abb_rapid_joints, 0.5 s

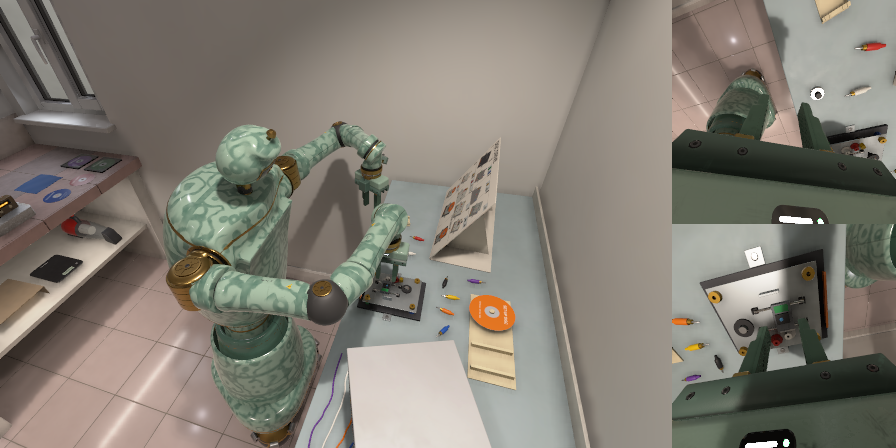R joints 108 3 -88 84 -124 114 133, 500 50 85, 0 0 -100, -100 0 0, 36. L joints 110 75 -77 132 148 -128 -15, 393 313 133, 1 1 -100, 87 -50 0, 38. Torso joints 200. Base. Camera 617 -654 857, -27 73 -63, 95 31 -5
T_ROB_R: MoveAbsJ [108.3,3.2,-87.6,83.6,-124.1,113.6,133.1], vmax, fine, tool0;
T_ROB_R: g_MoveTo 35.9;
T_ROB_L: MoveAbsJ [109.6,74.8,-76.6,131.6,148.5,-128.5,-15.4], vmax, fine, tool0;
T_ROB_L: g_MoveTo 38.2;
Set_torso [200.5];
Set_base [0.0,0.0,0.0];

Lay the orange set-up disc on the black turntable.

T_ROB_R: MoveAbsJ [108.2,3.3,-87.6,83.7,-124.1,113.5,133.1], vmax, fine, tool0;
T_ROB_L: MoveAbsJ [109.6,74.6,-76.7,131.7,148.5,-128.4,-15.1], vmax, fine, tool0;
Set_base [4.3,-4.2,0.6];
